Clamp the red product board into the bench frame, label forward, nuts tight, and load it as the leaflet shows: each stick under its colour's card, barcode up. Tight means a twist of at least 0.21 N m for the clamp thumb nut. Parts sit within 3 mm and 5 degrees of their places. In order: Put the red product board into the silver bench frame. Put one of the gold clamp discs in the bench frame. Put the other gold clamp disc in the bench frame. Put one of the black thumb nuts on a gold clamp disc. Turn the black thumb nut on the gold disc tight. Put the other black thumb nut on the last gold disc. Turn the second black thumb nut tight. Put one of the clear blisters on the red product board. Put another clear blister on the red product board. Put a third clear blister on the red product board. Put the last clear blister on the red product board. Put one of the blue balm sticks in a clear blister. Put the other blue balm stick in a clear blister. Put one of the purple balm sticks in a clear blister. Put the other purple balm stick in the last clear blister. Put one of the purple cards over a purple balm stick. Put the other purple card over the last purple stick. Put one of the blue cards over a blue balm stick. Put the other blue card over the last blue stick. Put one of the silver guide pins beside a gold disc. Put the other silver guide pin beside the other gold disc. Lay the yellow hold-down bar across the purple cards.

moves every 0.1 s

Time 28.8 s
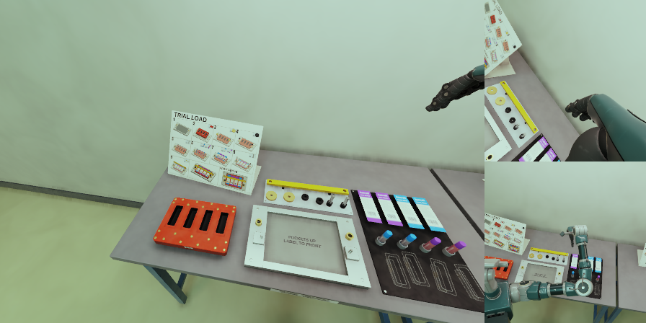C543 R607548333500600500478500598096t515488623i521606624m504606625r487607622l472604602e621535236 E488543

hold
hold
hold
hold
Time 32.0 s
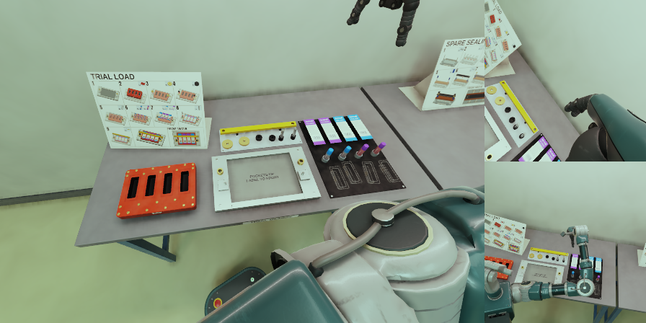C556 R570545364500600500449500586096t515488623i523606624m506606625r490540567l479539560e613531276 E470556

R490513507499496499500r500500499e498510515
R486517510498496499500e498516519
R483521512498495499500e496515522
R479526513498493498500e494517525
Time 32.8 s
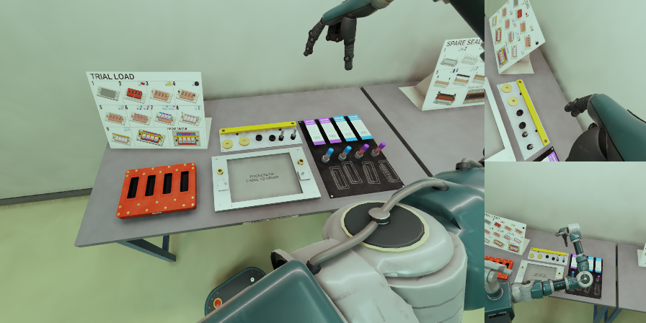C556 R553567374506600494434509574096t515488623i523606624m506606625r490540566l478539559e607547297 E470556

R459541511498489499500
R454543508498488499500
R449543504498487499500
R445544501499486499500
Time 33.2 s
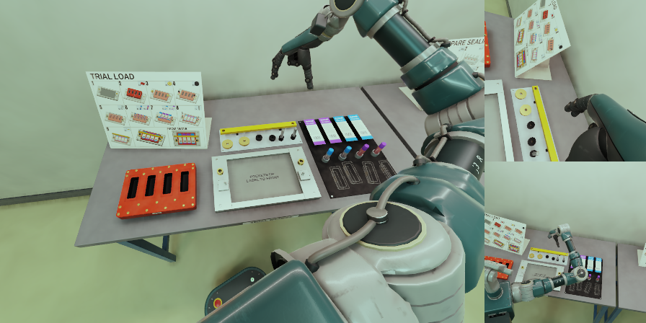C556 R533586379509599491421513561096t515488623i523606624m506606625r490540566l478539559e597562310 E470556

R442544498499486499500
R440543493499486499500e463539522
R437541488499486500500e459542518
R435539483500486501500e457540514
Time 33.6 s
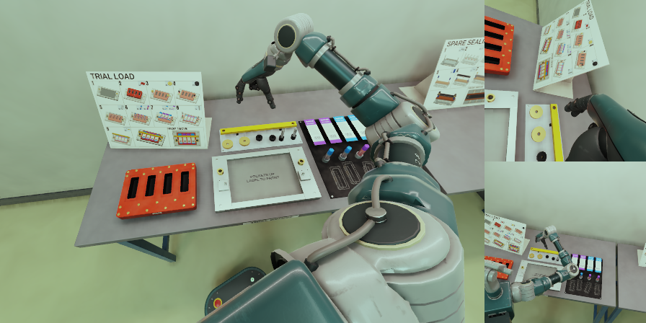C556 R508605377512599491410515542096t515488623i523606624m506606625r490540566l478539559e581579320 E470556

R435536479500487501500e456538510
R435531475500487501500e454536506
R435528471501487502500e453534502
R437524468501487503500e453532498
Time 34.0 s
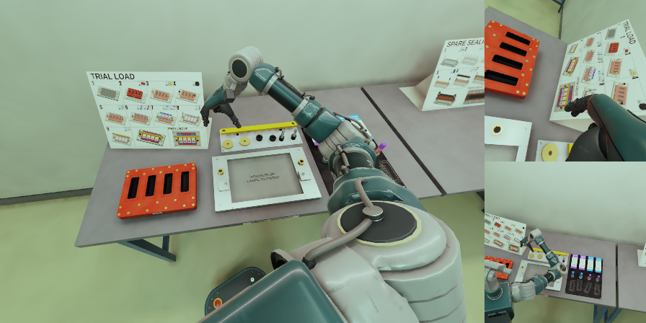C556 R479620367512599493404513523096t515488623i523606624m506606625r490540566l478539559e561595323 E470556

R439520466501488503500e454529495
R442516465501489503500e455526492
R446512463501489503500e457523489
R450508463501490504500e460520488
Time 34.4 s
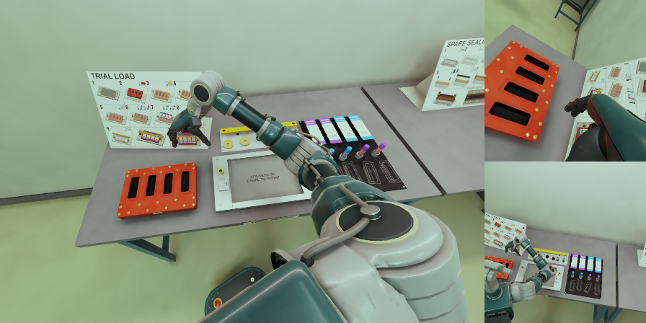C556 R454627352509600496401509506096t515488623i523606624m506606625r490540566l478539559e541606320 E470556

R454504465502491504500e463516487
R459502467502492503500e465514486
R464500469501493503500e469511486
R469499471501494503500e474509487
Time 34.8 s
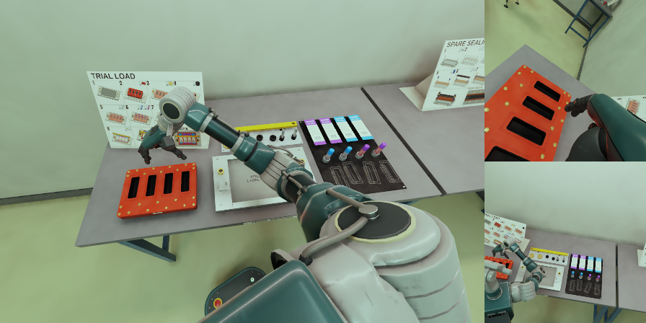C556 R436629339504600498400504493096t515488623i523606624m506606625r490540566l478539559e526613314 E470556

R474498475501495503500e478507489
R479498479501496502500e482505490
R484498483501497502500e486503492
R489498488e490502494
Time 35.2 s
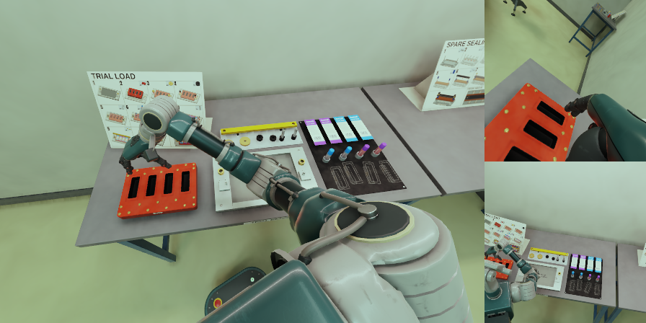C556 R426628330501600500401501487096t515488623i523606624m506606625r490540566l478539559e518615310 E470556

R494498493500499501500
R497499497
hold
hold
R500499498
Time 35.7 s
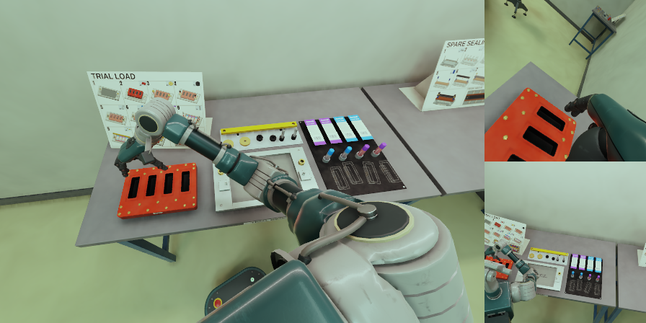C556 R424628329500600500401500486096t515488623i523606624m506606625r490540566l478539559e516615309 E470556

R500501498t500503501i500494501m500497500
R502508498t500508501i500489501m500492500e507500503
R504517497500499500500t500512501i501486501m500488500e514500505
R506525497t500512500i501488500m500488500e515504500
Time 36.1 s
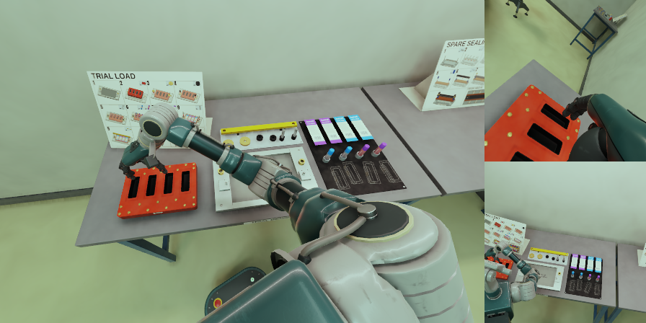C556 R426633328500600500401500485081t515498624i524592626m506596625r490540566l478539559e519615310 E470556

R506530496500499500500t500511500i500489500m500488500
R505527496t500512500i500489500m500488500
R504521497t500514500i500488500m500488500
R503512498t500512500i500489500m500488500
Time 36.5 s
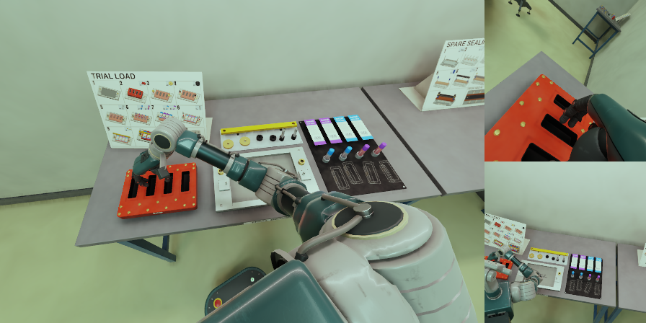C556 R428644327500600500401500485051t515513624i524578626m506581625r490540566l478539559e524619307 E470556

R501503498t500510500i500495500m500490500
Rt500502500i500497500m501495500
Rt500502500m501497500
Ri500497500
Rt500511499i499494499m500494499r500500498l500500499
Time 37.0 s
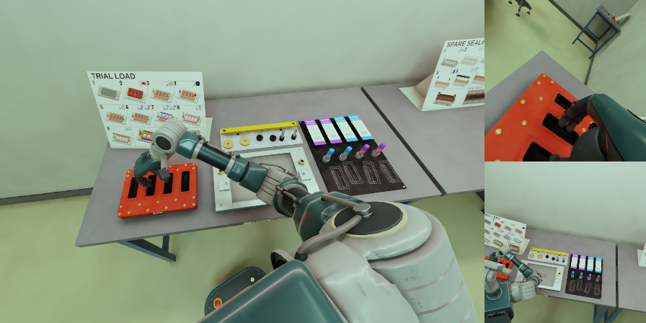C556 R428644327500600500401500485039t515519624i524573626m507573625r490540566l478539559e524619307 E470556

R499499498t500501500i500499500m500499500r499500500l501500500
Rt499500500i500502500r500500501
R499499498t500497500r500500501l500500501
hold
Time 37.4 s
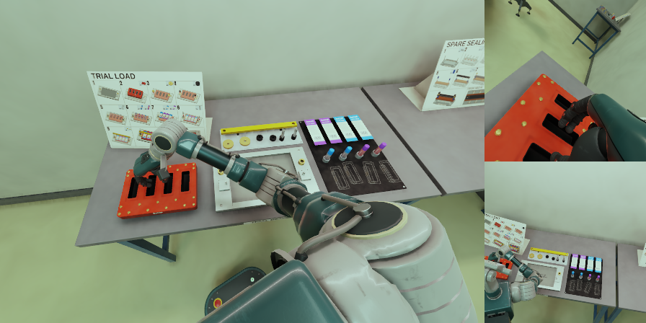C556 R428644327500600500401500485036t515522624i524572625m507572625r490540566l479539559e524619307 E470556

hold
R499508498
R499515498
R499518498
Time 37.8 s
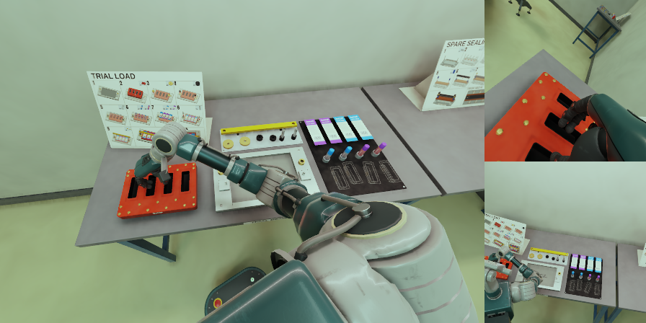C556 R427647327500600500401500485036t515522624i524573625m507572625r490540566l478539560e524620306 E470556

R499516498
R500514498
R500511498
hold
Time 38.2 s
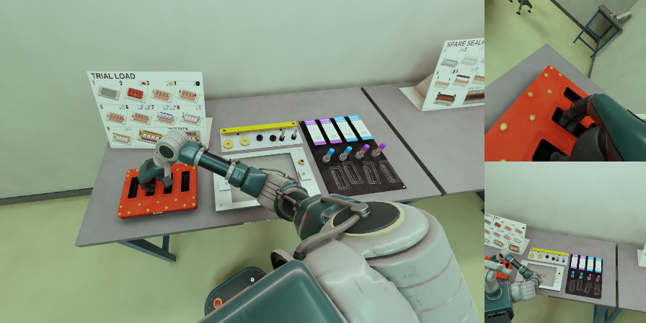C556 R427653327500600500401500485036t515522624i524573625m507572625r490540566l478539560e525621304 E470556

hold
Rt500502500i500497500m500498500
Rt500508500i500492500m500495500
Rt500505500i500495500m499500500
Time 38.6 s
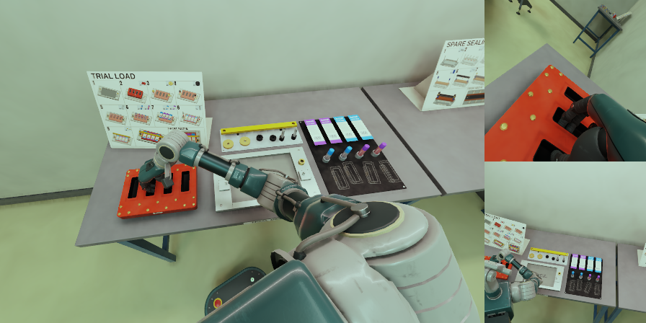C556 R427653326500600500401500485030t515524624i524570626m507570625r490540566l478539560e525621304 E470556

R500500499t501509498i499496499m499496498r500500499l501500499
Rt502525491i498489496m499489495r500500497l501500497
Rt504538483i498481493m499481492
Rt504539482i498480493m500480492r500500497l501500497
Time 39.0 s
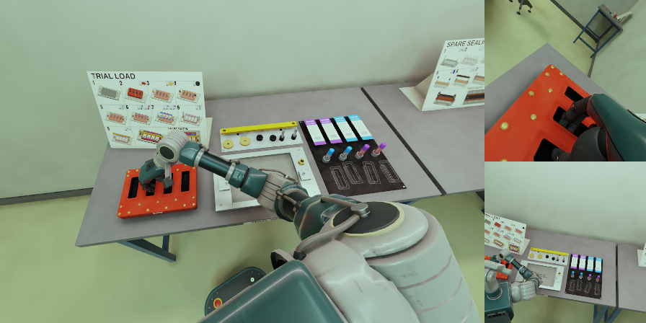C556 R427654326500600500401500485027t515527623i523569625m506569624r490540563l479539557e525621304 E470556

Rt505539482i498478493m500479492r500500497l500500498
Rl500500498
Rr500500497l500500498
Rl500501498
Rr500501497l500501498
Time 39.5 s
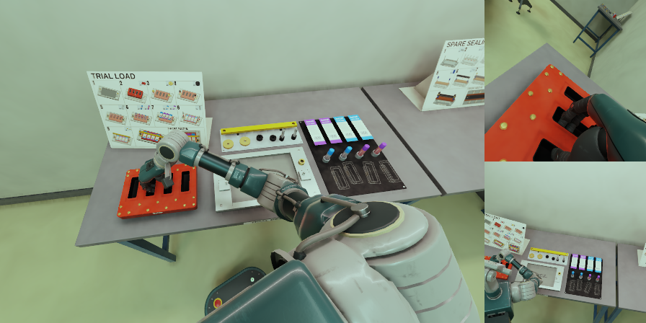C556 R427654327500600500401500485027t516527624i524569625m507569625r490540560l479540554e525621304 E470556

R500497498
R500495498t504540481r500501498l500501498
R499491499
R501486499
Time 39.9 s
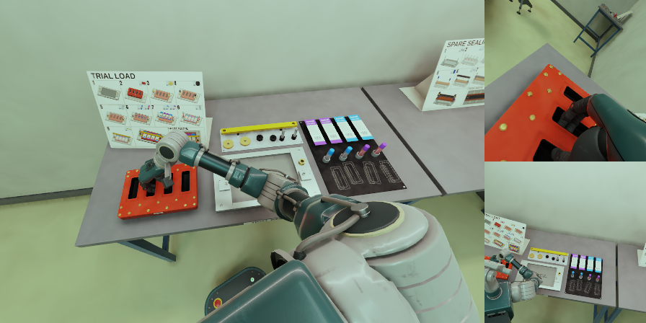C556 R428653326500600500401500485027t516527624i524569625m507569625r490541557l478541552e525621304 E470556

R509481501m498479491r499501499l500501499
R521478503
R534479505
R544483507r500502499
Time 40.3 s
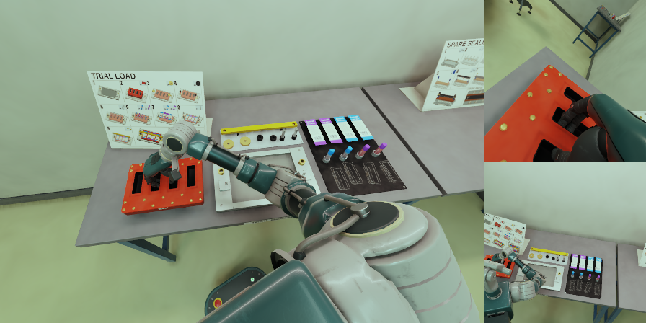C556 R437645328500600500401500485027t515527624i524569625m506569625r490542556l478542551e533620306 E470556

R549486508
R549487508
R548489508
R549489509
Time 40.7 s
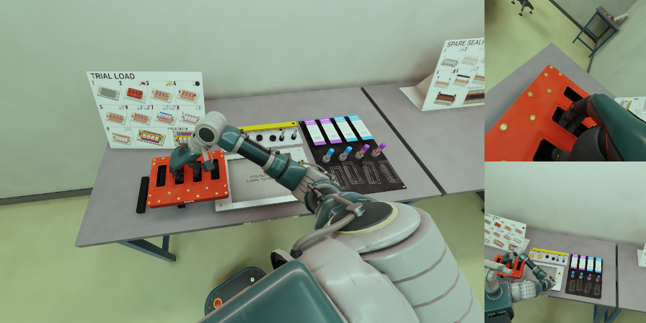C556 R458641332500600500401500485027t515527624i524569625m506569625r490543556l478542551e551618306 E470556

R550490509e541490494
R550490508
R549491508
R549492508
